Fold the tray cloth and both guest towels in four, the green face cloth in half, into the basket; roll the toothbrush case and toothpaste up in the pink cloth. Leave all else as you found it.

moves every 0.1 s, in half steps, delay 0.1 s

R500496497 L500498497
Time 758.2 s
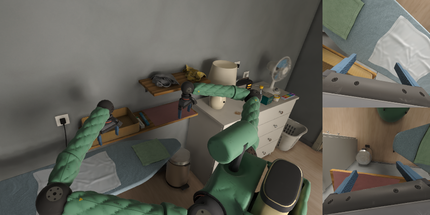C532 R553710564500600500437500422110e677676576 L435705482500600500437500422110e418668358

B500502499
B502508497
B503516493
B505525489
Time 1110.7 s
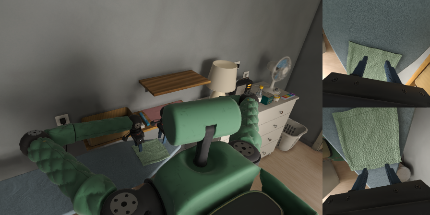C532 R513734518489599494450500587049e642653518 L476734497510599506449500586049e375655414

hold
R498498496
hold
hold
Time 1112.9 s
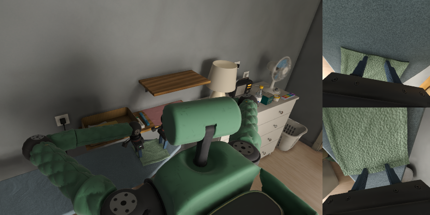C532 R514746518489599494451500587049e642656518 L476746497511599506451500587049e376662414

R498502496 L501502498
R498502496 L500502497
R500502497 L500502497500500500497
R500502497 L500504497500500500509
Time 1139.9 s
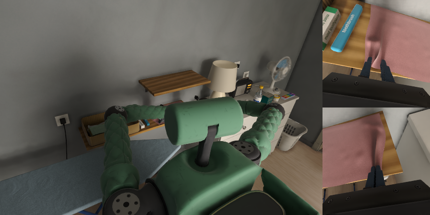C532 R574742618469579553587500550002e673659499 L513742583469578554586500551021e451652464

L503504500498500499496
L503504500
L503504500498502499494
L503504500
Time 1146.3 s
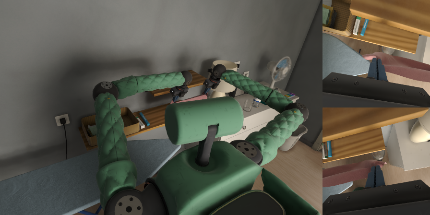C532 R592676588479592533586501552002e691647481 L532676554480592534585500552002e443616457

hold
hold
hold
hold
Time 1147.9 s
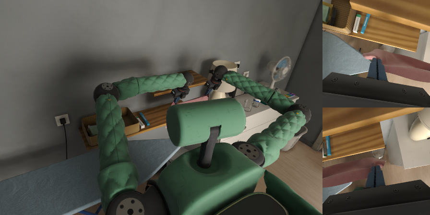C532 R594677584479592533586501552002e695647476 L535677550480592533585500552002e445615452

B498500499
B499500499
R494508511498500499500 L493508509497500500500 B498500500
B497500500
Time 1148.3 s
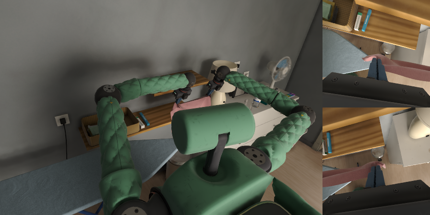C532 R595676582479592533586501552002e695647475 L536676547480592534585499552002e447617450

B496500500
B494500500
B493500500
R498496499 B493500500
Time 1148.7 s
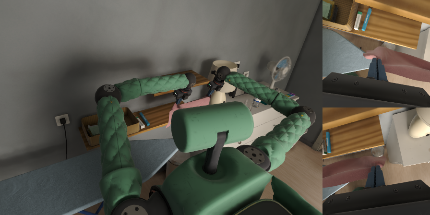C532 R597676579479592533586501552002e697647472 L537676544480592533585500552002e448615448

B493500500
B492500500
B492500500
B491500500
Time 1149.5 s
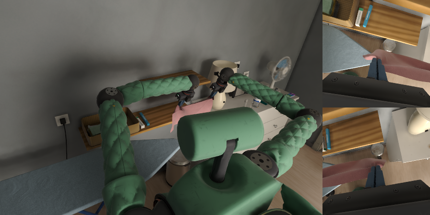C532 R600676573479592533586501552002e700647466 L541676539480592533585500552002e451616442

B489500500
B490500500
B489500500
B489500500
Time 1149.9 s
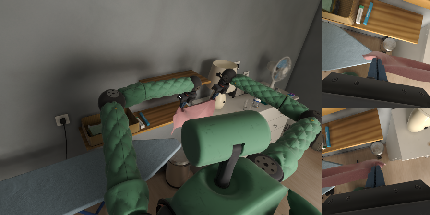C532 R603676569479592533586501552002e702647462 L543676535480592533585500552002e454616438

B489500500
B490500500
B490500500
B491500500
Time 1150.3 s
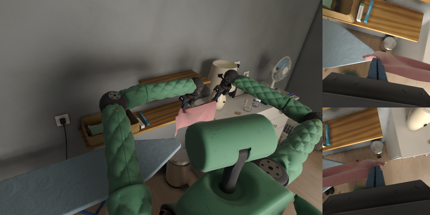C532 R605676565479592533586501552002e705647458 L545676531480592533585500552002e456616434

B492500500
B492500500
B492500500
B493500500
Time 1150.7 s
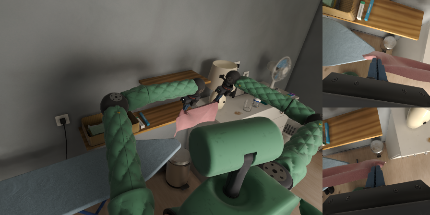C532 R607676562479592533586501552002e707647455 L547676527480592533585500552002e458616430

B494500500
B495500500
B495500500
B496500500
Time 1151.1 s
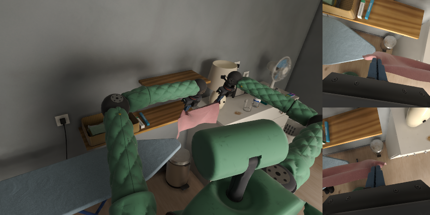C532 R608676560479592533586501552002e708647453 L549676525480592533585500552002e459616428

B497500500
hold
hold
hold
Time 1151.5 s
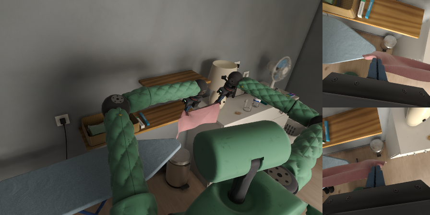C532 R609676559479592533586501552002e709647452 L549676524480592533585500552002e460616427

L498496496
hold
hold
hold
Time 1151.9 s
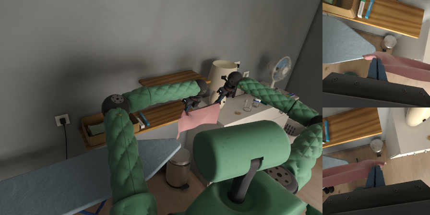C532 R609676559479592533586501552002e709647452 L549676524480592533585500552002e460616427

hold
hold
R500496497
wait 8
R492496494 L492496494
R483494492 L483496492
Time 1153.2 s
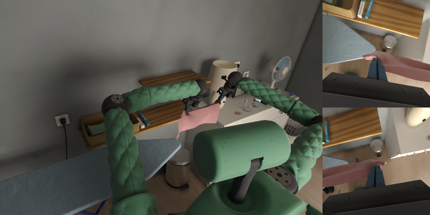C532 R609676559479592533586501552002e709647452 L549676524480592533585500552002e460616427

R472494490 L472494490
R462494487 L463494486
R452492483 L452494483
R447492480 L447494483
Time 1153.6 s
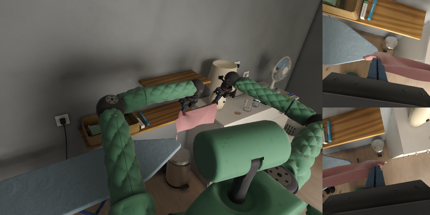C532 R602676557479592533586501552002e707647454 L543675522480592533585500552002e455616425

R445492482 L447492483e470506489
R442492482 L445492482e470500486
R442492480 L444492481
R441492478 L442494480
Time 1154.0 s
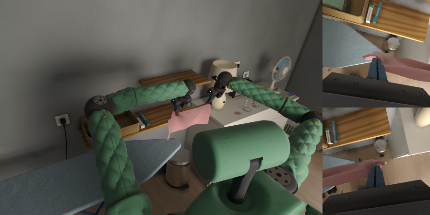C532 R590675553479592533586501551002e702646459 L531674519480592533585500552002e445614421

R433492478 L435494479
R429494477e456492539 L429496477
R423496475e452492541 L423496475
R420496472e448496543 L420496472
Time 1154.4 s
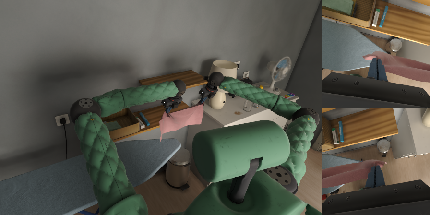C532 R576674549479592533586501551002e695645466 L517674515480592533585500552002e433614415

R420496472e445498543 L420496472
R420496472e444494542 L420496472
R420496472e442492541 L420498472
R420496472 L419496474
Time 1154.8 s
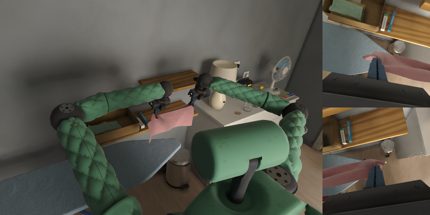C532 R558674544479592533586501551002e685643474 L499674510480592533585500552002e420615405

R417496472 L419496474e453510463
R417496472 L420496472e454510461
R417496472 L418496471e456512459
R420496472 L418498471e457514458
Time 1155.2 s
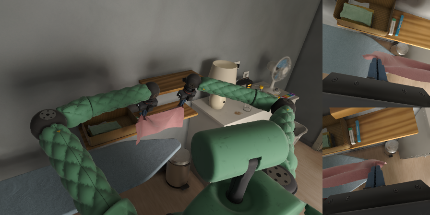C532 R538674538479592533586501551002e669641483 L479674504480592533585500552002e405616392

R420496472 L420496472
R420496472 L417496472
R420498472 L419498474
R417496472 L417498472e462514454
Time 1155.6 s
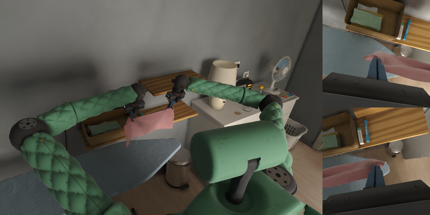C532 R523674533479592533586501552002e659640488 L464674499480592533585500552002e397617383

R419496474 L420496472
R420496472 L420494472
R420496472e416494522 L420498472
R422496473 L420498475e473516460
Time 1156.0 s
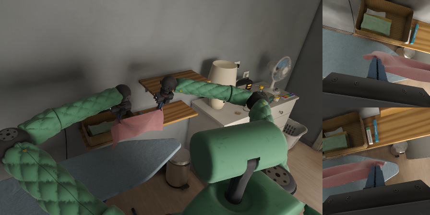C532 R505674528479592533586501552002e643639494 L446674494480592533585500552002e388619371

R425498476 L425498476e476514463
R428498478 L426498477e477514464
R432500479 L432502479
R437500480 L438500481
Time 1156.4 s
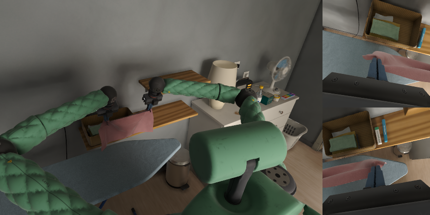C532 R489674524479592533586501552002e628636497 L430675490480592533585500552002e382621360

R440502483 L438502481
R441502484 L440502483
R441502484 L441502484
R440502483 L440502483e489514481
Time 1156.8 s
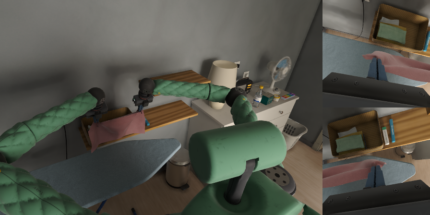C532 R475676520479592533586501552002e614636498 L416676486480592533585500552002e377624352

R441502484 L441502484e491512483
R442502482 L441502484e491514483
R446502485 L446504485e493516487
R446502485 L444502486e493516487
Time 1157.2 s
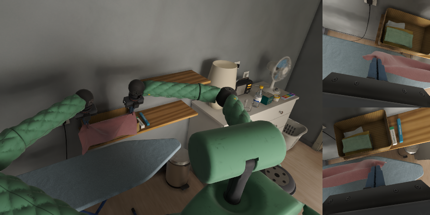C532 R462677517479592533586501552002e601636499 L403677483480592533585500552002e374625345

R449504487 L450504486e493520489
R454506487 L454506487e495516493
R463508489 L462508487
R472508490 L469506491
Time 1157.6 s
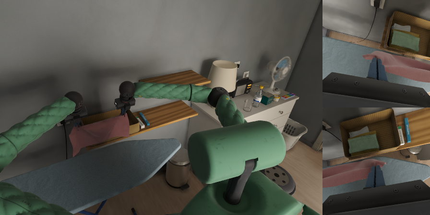C532 R450679514479592533586501552002e590636498 L391679480480592533585500552002e372627339

R475508490 L475508493
R478510493 L478508493
R481510492 L479508491
R483508492 L483506492
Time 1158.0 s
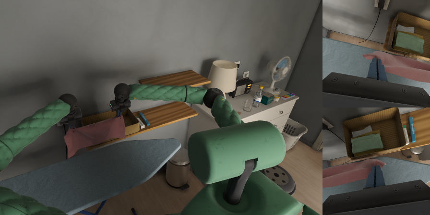C532 R444681513479592533586501552002e583637497 L385681479480592533585500552002e371629336

R489504494 L489504494
R495502496 L495502496
R498498499 L500498497
hold
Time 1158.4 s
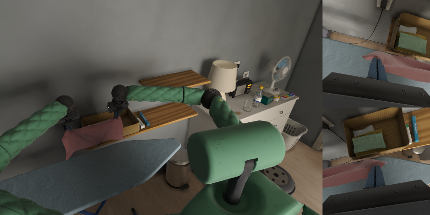C532 R441683512479592533586501552002e580638497 L382683478480592533585500552002e370631334

hold
R504498498
hold
hold
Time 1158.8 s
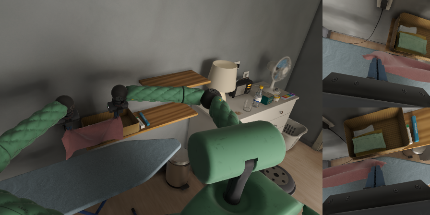C532 R441683512479592533586501552002e580638496 L382683478480592533585500552002e370631334

R506496499 L504496501
R507496501 L507496501
R507496501
R506498499
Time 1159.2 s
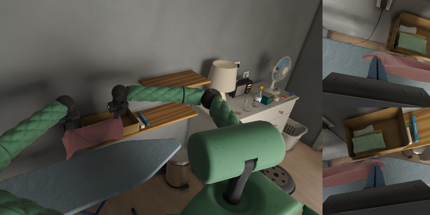C532 R442683512479592533586501552002e580638497 L383683478480592533585500552002e370631334

hold
hold
hold
hold
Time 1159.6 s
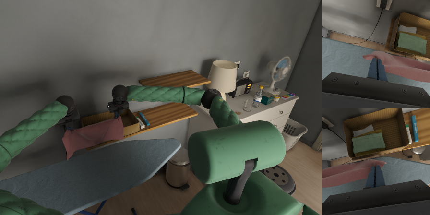C532 R442683512479592533586501552002e580638497 L383683478480592533585500552002e370631334

hold
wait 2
R505500497 L505500497
R508506493502500501500 L507506495502500501500
R509514489503500502500 L509514489503500502500
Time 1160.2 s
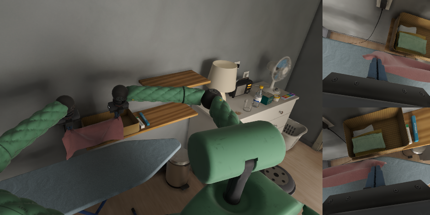C532 R442683512479592533586501552002e581639497 L383683478480592533585500552002e370631334

R511520486503500502500 L510518485503500502500
R513524480503500502500 L513522480503500502500e498510499
R517524475503500502500 L516526477503500502500
R518524474503500502500 L521524473504500501500
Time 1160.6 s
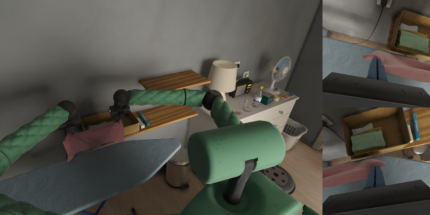C532 R444689508477591536586501552002e584642497 L385689474478591536585500552002e369633330

R521524471503500502500 L521524471504500501500
R519524469504500501500 L519520469503500502500
R519522469504500501500e502514501 L521520468503500502500
R521520471503500502500e504510501 L521522468503500502500
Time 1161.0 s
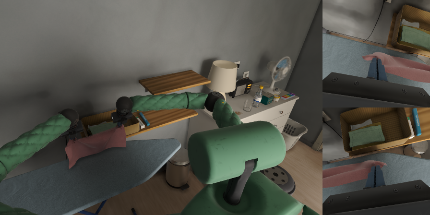C532 R447694503476589538586501552002e586644498 L388694469477590538585500552002e368635325

R522520469e509516502 L521522471503500502500
R522522469503500502500 L521522471503500502500
R519520469 L521518471503500502500
R521526468504500501500 L521524468503500502500
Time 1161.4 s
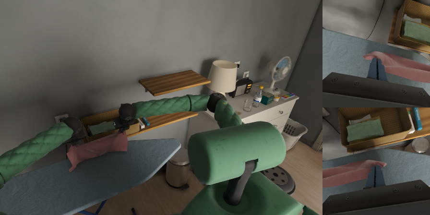C532 R451699496474588541586501552002e590646499 L393700462476588541585500552002e367638319

R521524468 L519522469503500502500
R521522471503500502500 L519522469503500502500
R521522471503500502500 L521522471
R521524471503500502500 L522524469503500502500e497512488
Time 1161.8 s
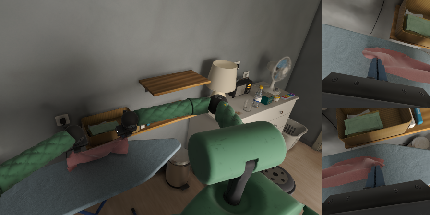C532 R455705489473586543586501551002e592649499 L396705455474587543585500552002e366641314

R519524469503500502500 L521522468e499510492
R519522469503500502500 L519522469503500502500
R519524469 L518524471
R520524472502500501500 L518526471503500500500
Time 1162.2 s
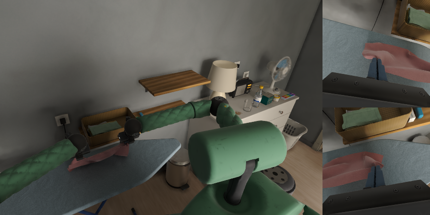C532 R458710483472585545586501551002e593652499 L400710450473585545585500552002e366643310

R520526472503500502500e500516500 L518524474504500501500
R520528472 L520526472503500502500
R518526474503500500500 L520526472
R518526474503500500500 L520526472502500501500
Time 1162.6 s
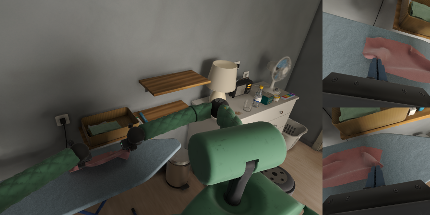C532 R462717477471584546586501552002e594655499 L403716444472584547585499552002e365647306

R520528472503500502500 L517526472503500502500
R520528472 L520526472e498514493
R520528472503500502500 L520528472503500502500e500512497
R518526471 L518526474
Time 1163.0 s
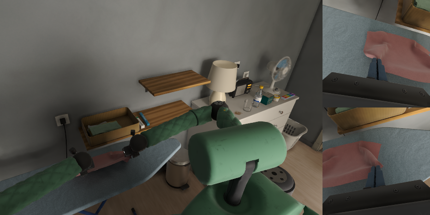C532 R465723472470583548586501551002e595659499 L407723438471583548585499552002e365650302

R517528472503500502500 L517528472502500501500
R518526474 L517526472503500502500
R518528474504500501500 L517528472503500502500
R518528474504500501500e494522498 L518528474503500502500
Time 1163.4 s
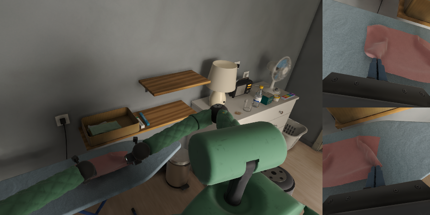C532 R469730465469581550586501552002e594665498 L410730431470581550585499552002e365654298

R517528472503500502500e494520498 L520528472503500502500
R518528474e495524496 L517528472503500502500
R518528474502500501500e495524496 L517528472
R518528474 L517526475502500501500
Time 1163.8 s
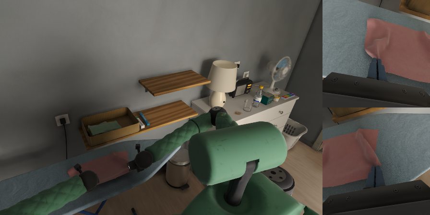C532 R473737459468579552586501552002e594669498 L414737425469580552585500552002e366657295

R517528475502500501500 L517528475
R516526477 L516526477
R515522478 L515520478
R511514483 L511514483
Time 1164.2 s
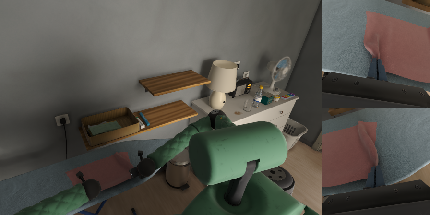C532 R475743455468579552586501552002e594673497 L416742421469579552585499552002e366659294

R507508491 L507508491
R507504495
R504500498 L504498498
hold
